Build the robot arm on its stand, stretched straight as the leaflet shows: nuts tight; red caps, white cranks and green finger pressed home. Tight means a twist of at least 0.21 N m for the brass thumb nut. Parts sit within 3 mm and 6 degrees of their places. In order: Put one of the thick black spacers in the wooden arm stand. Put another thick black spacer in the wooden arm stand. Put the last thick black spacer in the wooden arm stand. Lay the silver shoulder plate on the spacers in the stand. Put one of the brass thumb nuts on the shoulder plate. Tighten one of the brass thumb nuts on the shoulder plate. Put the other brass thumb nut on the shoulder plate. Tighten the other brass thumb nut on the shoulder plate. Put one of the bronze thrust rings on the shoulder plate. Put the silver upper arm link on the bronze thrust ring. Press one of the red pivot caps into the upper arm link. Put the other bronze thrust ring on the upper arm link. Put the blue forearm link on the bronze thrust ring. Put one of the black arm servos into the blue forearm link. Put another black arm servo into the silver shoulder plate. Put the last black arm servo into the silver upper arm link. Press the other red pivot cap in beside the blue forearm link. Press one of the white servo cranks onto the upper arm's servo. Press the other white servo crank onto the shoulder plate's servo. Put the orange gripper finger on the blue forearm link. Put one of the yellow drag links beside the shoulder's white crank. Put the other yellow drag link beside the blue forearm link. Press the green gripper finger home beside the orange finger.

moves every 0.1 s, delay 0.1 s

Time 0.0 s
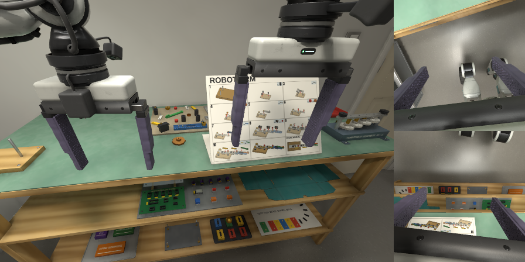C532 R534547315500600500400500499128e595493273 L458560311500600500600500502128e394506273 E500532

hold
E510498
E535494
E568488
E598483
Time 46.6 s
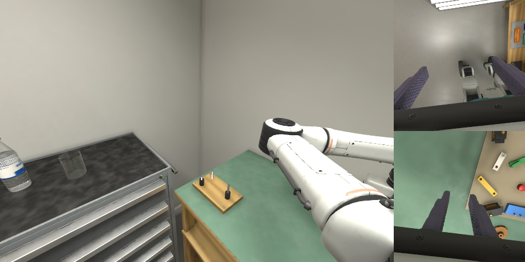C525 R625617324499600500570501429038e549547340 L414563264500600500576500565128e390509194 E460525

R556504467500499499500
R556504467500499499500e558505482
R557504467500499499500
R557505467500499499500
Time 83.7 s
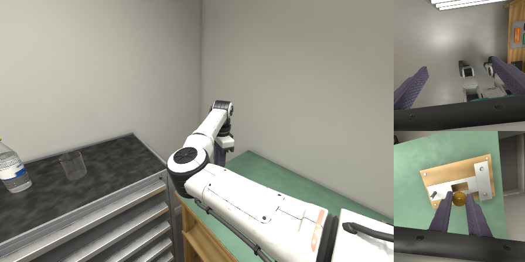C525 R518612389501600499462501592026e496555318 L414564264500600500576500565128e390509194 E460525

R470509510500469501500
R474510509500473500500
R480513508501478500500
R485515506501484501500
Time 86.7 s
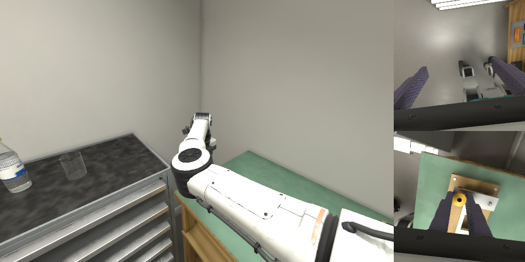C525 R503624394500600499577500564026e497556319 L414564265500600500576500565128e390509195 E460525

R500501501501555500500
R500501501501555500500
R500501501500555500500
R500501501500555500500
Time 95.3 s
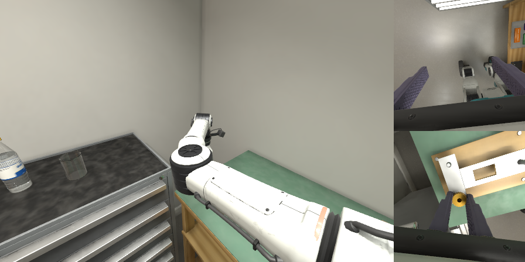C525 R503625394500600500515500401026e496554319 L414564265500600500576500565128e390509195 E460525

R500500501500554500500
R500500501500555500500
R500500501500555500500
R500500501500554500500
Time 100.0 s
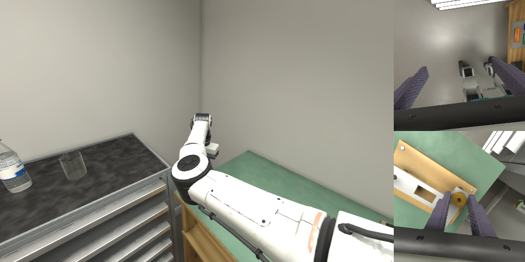C525 R503625394500600501408500540034e498560319 L414564264500600500576500565128e390509194 E460525

hold
R500501500500500500466
hold
hold
hold
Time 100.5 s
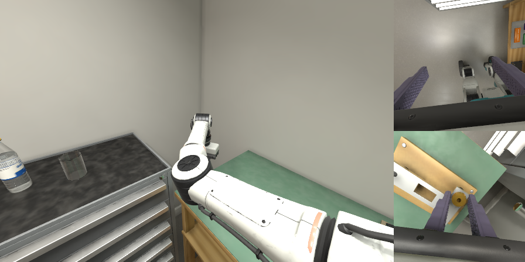C525 R503625394500600500408500539034e498560319 L414564264500600500576500565128e390509194 E460525

hold
hold
R500500500500512500500
R500500500500534500500
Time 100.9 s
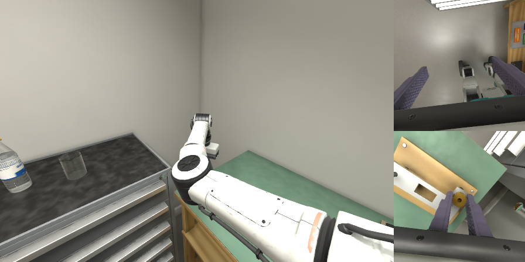C525 R503625394500600500408500539026e498560319 L414564264500600500576500565128e390509194 E460525

R500500500500550500500
R499500500500554500500
R499500500500554500500
R499500500500554500500
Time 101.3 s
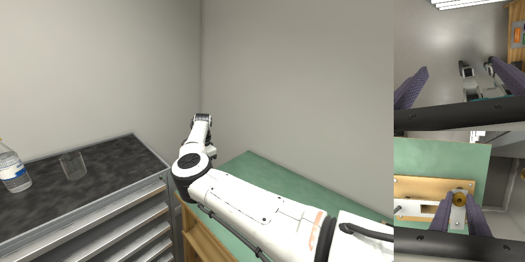C525 R503625394501600500450500587026e497559319 L414564265500600500576500565128e390509194 E460525

R499500500500555500500
R499500500500555500500
R499500501500554500500
R499500501500554500500
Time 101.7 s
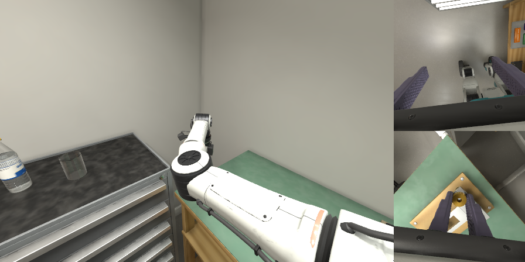C525 R503625394501600500530500595026e497557319 L414564265500600500576500565128e390509194 E460525

R499500501500555500500
R499500501501555500500
R499500501501554500500
R499500501501554500500
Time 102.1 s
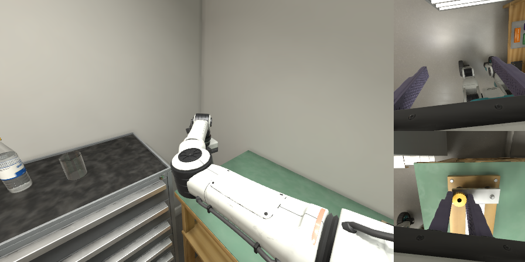C525 R503625394500600499591500542026e497556319 L414564265500600500576500565128e390509195 E460525

R500500501501555500500
R500500501500555500500
R500500501500555500500
R500500501501554500500
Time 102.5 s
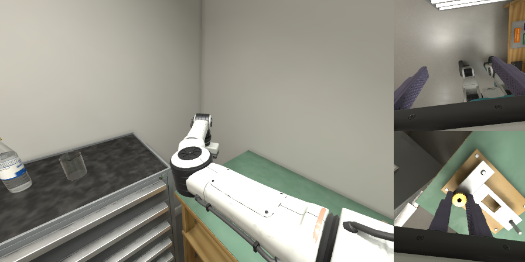C525 R503625394500600499592500462026e497555319 L414564265500600500576500565128e390509195 E460525

R500500501500554500500
R500500501500555500500
R500500501500555500500
R500500501500555500500
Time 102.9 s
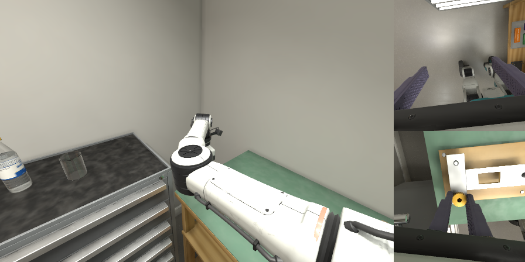C525 R503625394500600500534500406026e497554319 L414564265500600500576500565128e390509195 E460525

R501500501500555500500
R501500501500554500500
R501500500500554500500
R500500500500555500500
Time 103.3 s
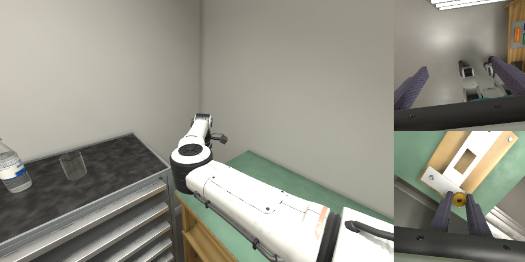C525 R503625394500600500454500411026e496553319 L414564265500600500576500565128e390509194 E460525

R500500500500555500500
R500500500500554500500
R500500500500542500500
R500500500500520500500
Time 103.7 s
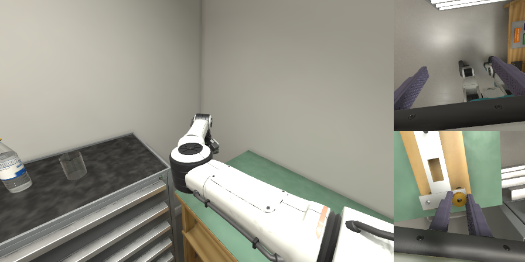C525 R503626394500600500404500473026e496553319 L414564264500600500576500565128e390509194 E460525

R500500500500505500500
hold
hold
R500500500500500500510
R500500500500500500508
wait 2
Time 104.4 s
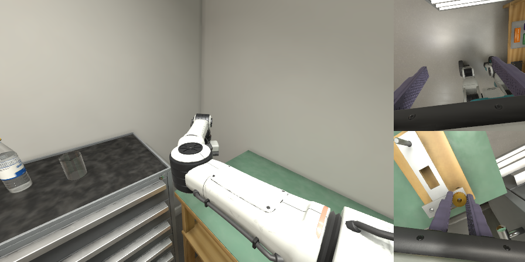C525 R503626394500600500400500491026e496553319 L414564264500600500576500565128e390509194 E460525

hold
hold
R500500500500488500500
R500500500500466500500
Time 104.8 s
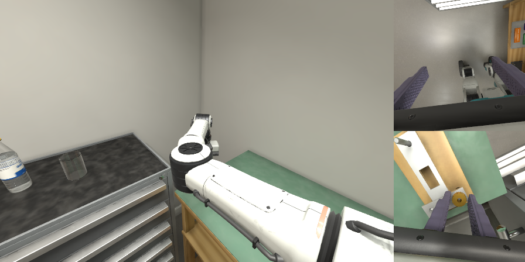C525 R503626394500600500400500491034e496553319 L414564264500600500576500565128e390509194 E460525

R500500500500450500500
R500500500500446500500
R500500500500446500500
R500500500500445500500
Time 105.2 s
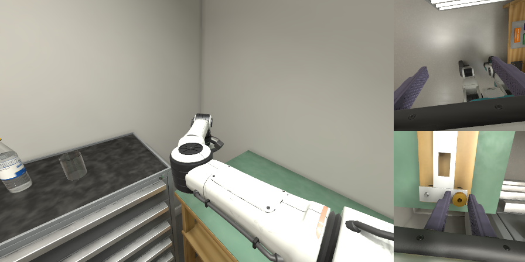C525 R503625394500600500426500433034e496553319 L414564264500600500576500565128e390509194 E460525

R500500500500445500500
R500500500500446500500
R500500500500446500500
R500500500501445500500e499505499
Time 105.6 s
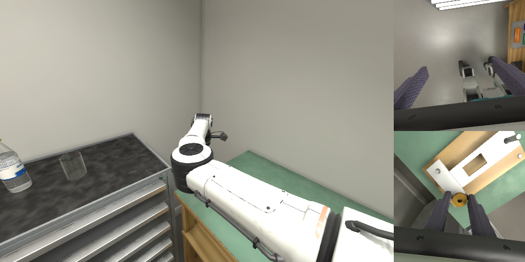C525 R503625394500600500499500400034e497553319 L414564264500600500576500565128e390509194 E460525

R500500500501445500500
R499500500500446500500
R500500500500446500500
R501500500500446500500
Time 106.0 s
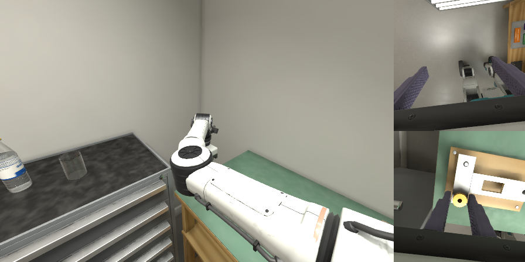C525 R503625394500600500573500432034e497555319 L414564264500600500576500565128e390509194 E460525

R500500500500445500500
R499500500500445500500
R500500500500446500500
R500500500500446500500
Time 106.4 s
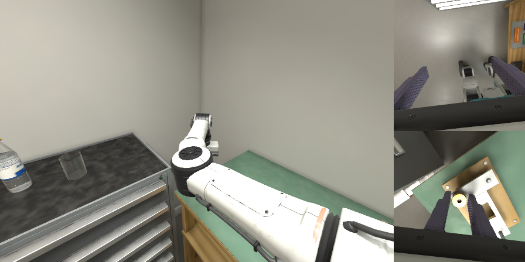C525 R503625394500600500600500508034e497555319 L414564264500600500576500565128e390509194 E460525

R500500500500446500500
R500500500500445500500
R500500500500445500500
R500500499500446500500
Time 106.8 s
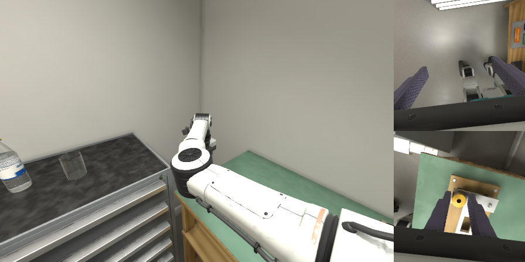C525 R503625394500600500562500579034e497556319 L414564264500600500576500565128e390509194 E460525

R500500500500446500500
R500500500500445500500
R500500500499445500500
R500500500499446500500e503506500
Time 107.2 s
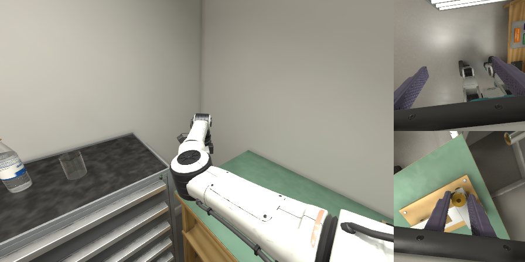C525 R503625394500600500483500599034e497557319 L414564264500600500576500565128e390509194 E460525

R500500500500446500500
R500501500500446500500
R500500500500458500500
R500500500500480500500
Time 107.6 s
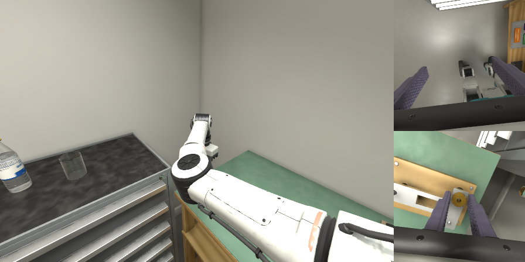C525 R503625394500600500416500555034e497560319 L414564265500600500576500565128e390509194 E460525

R500500500500495500500
hold
R500500500500500500466
hold
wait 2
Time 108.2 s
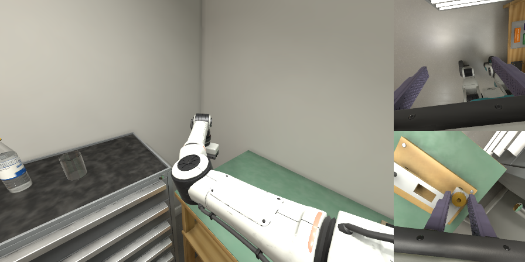C525 R503625394500600500408500539034e498560319 L414564264500600500576500565128e390509194 E460525

hold
hold
R500500500500513500500
R500500500500534500500
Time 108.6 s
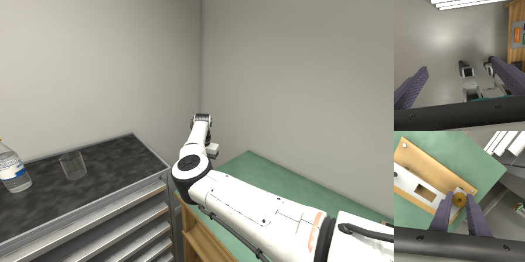C525 R503625394500600500408500539026e498560319 L414564264500600500576500565128e390509194 E460525

R499500500500549500500
R499500500500554500500
R499500500500554500500
R499500500500554500500
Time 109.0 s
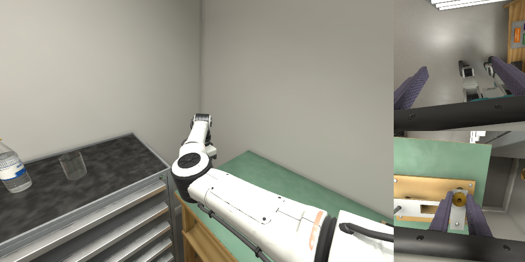C525 R503625394500600500450500587026e497559319 L414564265500600500576500565128e390509195 E460525

R499500501500555500500
R499500501500555500500
R499500501500554500500
R499500501500554500500
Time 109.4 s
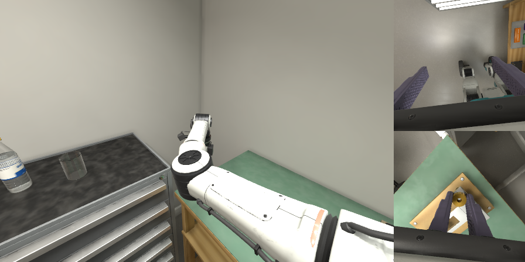C525 R503625394500600500530500595026e497557319 L414564265500600500576500565128e390509195 E460525

R499500501501555500500
R499500501501555500500
R499500501501555500500
R499500501501554500500
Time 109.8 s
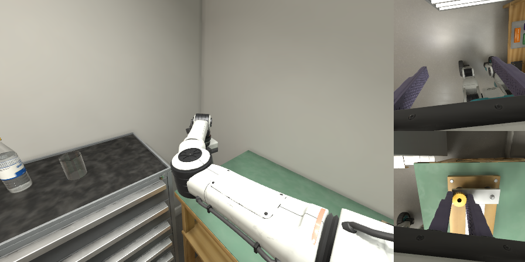C525 R503626394500600499591500542026e497556319 L414564265500600500576500565128e390509194 E460525

R500500501501554500500
R500500501501555500500
R500500501500555500500
R500500501500554500500
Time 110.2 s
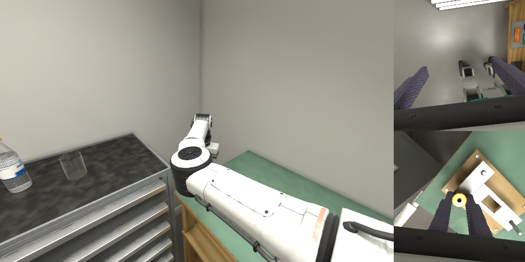C525 R503626394500600500592500462026e497555319 L414564265500600500576500565128e390509195 E460525

R500500501500554500500
R500500501500555500500
R500500501500555500500
R500500501500555500500
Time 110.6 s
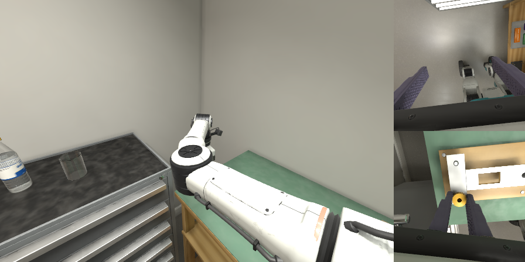C525 R503626394500600500535500406026e497554319 L414564265500600500576500565128e390509195 E460525

R500500501500555500500
R500500501500554500500
R500500501500554500500
R500500501500555500500
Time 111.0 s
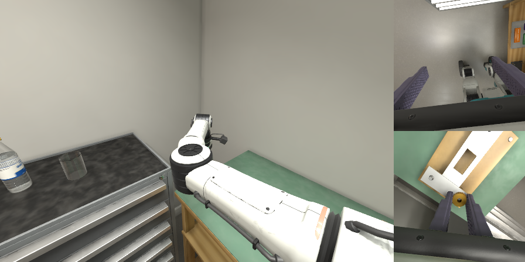C525 R503626394500600500454500411026e496553319 L414564265500600500576500565128e390509195 E460525

R500500500500555500500
R500500500500554500500
R500500500500542500500
R500500500500520500500
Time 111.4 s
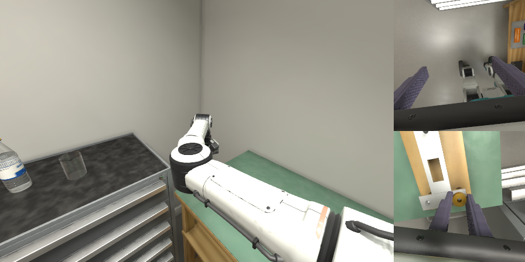C525 R503626394500600500404500473026e496553319 L414564264500600500576500565128e390509194 E460525

R500500500500505500500
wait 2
R500500500500500500510
R500500500500500500508
hold
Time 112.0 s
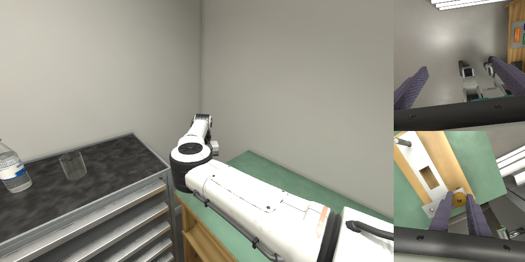C525 R503626394500600500400500491026e496553319 L414564264500600500576500565128e390509194 E460525

hold
hold
hold
R500500500500488500500
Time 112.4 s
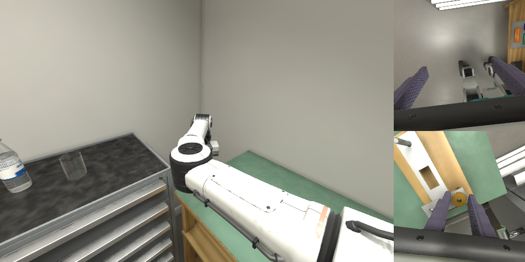C525 R503626394500600500400500491034e496553319 L414564264500600500576500565128e390509194 E460525

R500500500500466500500
R500500500500451500500
R500500500500446500500
R500500500500446500500
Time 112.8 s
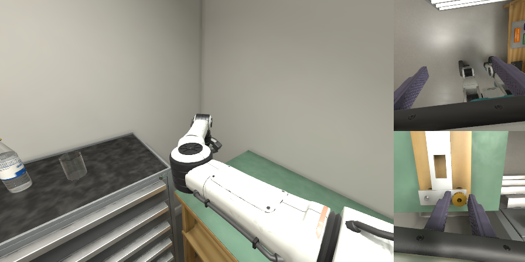C525 R503626394500600500419500441034e496553319 L414564264500600500576500565128e390509194 E460525

R500500500500446500500
R500500500500446500500
R500500500500446500500
R500500500500446500500
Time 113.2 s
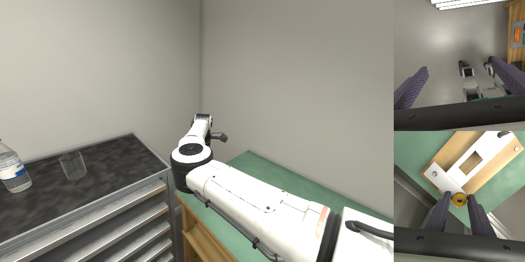C525 R503626394500600500488500401034e497553319 L414564264500600500576500565128e390509194 E460525

R500501500500445500500e501506500
R500501500501445500500
R500500500501446500500
R499499500500446500500
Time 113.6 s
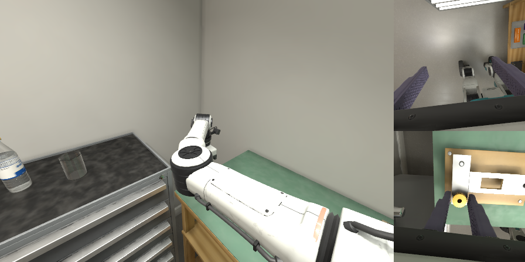C525 R503626394500600500565500424034e497555319 L414563264500600500576500565128e390509194 E460525

R500500500500446500500
R501500501500446500500
R500500500500446500500
R500500500500446500500
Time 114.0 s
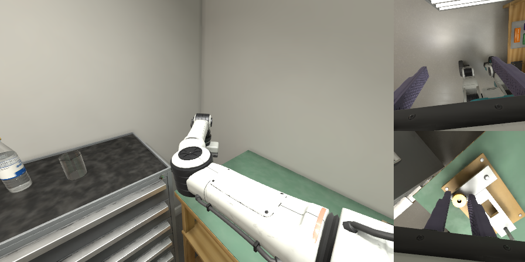C525 R503625394500600500600500496034e497555319 L414563264500600500576500565128e390509194 E460525

R500500500500446500500
R500500500500458500500
R500500500500480500500
R500500500500495500500
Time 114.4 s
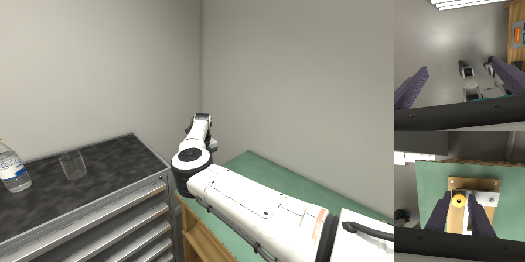C525 R503625394500600500580500560034e497556319 L414563264500600500576500565128e390509194 E460525

hold
R500501500500500500466
hold
hold
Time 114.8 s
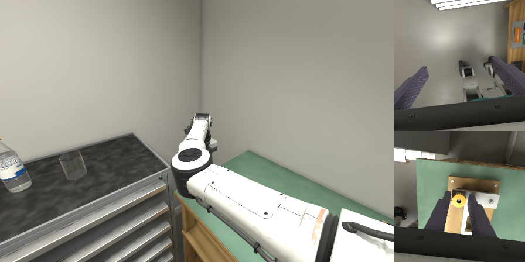C525 R503626394500600500579500561034e497556319 L414563264500600500576500565128e390509194 E460525

hold
hold
hold
R500499500500511500500
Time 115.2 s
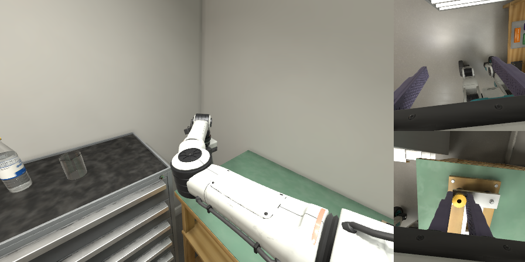C525 R503626394500600500579500561026e497556319 L414563265500600500576500565128e390509194 E460525

R500500500500531500500
R500500500500544500500
R500500500500547500500
R500499500500548500500
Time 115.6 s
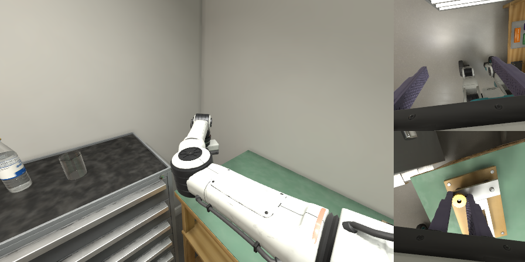C525 R503626394500600500599500517026e497556319 L414563264500600500576500565128e390509194 E460525

R500500500500548500500
R500500500500548500500
R499500500500548500500
R499500500500548500500
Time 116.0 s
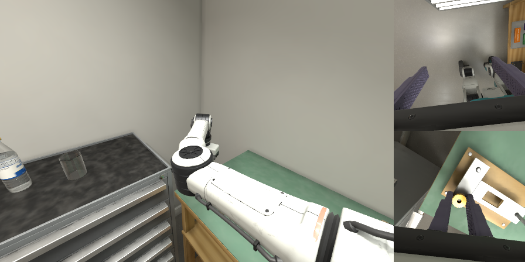C525 R503626394500600500585500447026e497555319 L414563265500600500576500565128e390509194 E460525

R499500500500548500500
R499500500500548500500
R499500500500548500500
R499500500500548500500
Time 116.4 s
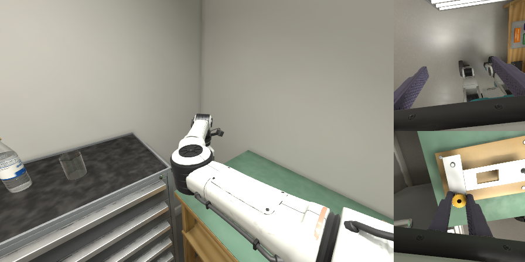C525 R503626394500600500528500404026e497554319 L414563265500600500576500565128e390509194 E460525

R499500501500548500500
R499500501500548500500
R499500501500548500500
R499500501500538500500
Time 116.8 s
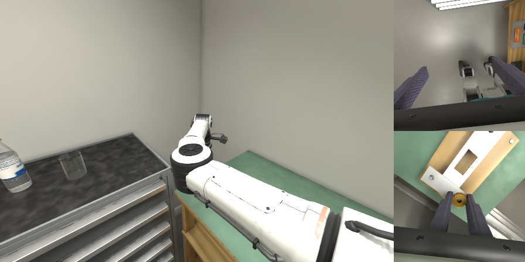C525 R503626394500600500458500409026e497554319 L414563265500600500576500565128e390509195 E460525

R500500501500520500500
R501500500
hold
hold
